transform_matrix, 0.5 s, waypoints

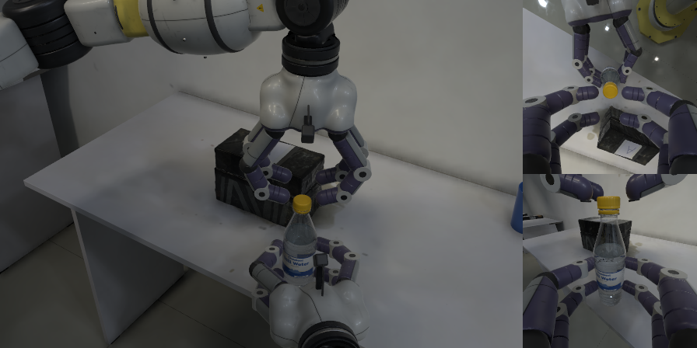R 749 9 78, 50 83 -26, 86 -51 0, 50, tips 29 -38 234, 29 38 234, -29 39 234, -29 -39 234. L 771 35 210, 0 0 -100, -75 66 0, 42, tips 29 34 211, 29 -34 211, -29 -33 210, -29 33 210. Camera 271 -517 766, 49 66 -57, 80 -60 0
right matrix: 0.135 0.858 0.496 0.749 0.222 -0.514 0.829 0.009 0.966 -0.001 -0.260 0.078; gripper: 0.050; thumb: 0.029 -0.038 0.234; index: 0.029 0.038 0.234; middle: -0.029 0.039 0.234; ring: -0.029 -0.039 0.234
left matrix: -0.663 -0.749 0.003 0.771 -0.749 0.663 0.001 0.035 -0.002 -0.002 -1.000 0.210; gripper: 0.042; thumb: 0.029 0.034 0.211; index: 0.029 -0.034 0.211; middle: -0.029 -0.033 0.210; ring: -0.029 0.033 0.210

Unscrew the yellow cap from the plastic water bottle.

right matrix: 0.135 0.858 0.496 0.749 0.222 -0.514 0.829 0.009 0.966 -0.002 -0.260 0.078; gripper: 0.036; thumb: 0.030 -0.019 0.229; index: 0.029 0.011 0.225; middle: -0.029 0.010 0.224; ring: -0.029 -0.011 0.225
left matrix: -0.656 -0.755 0.003 0.771 -0.755 0.656 0.001 0.035 -0.002 -0.002 -1.000 0.212
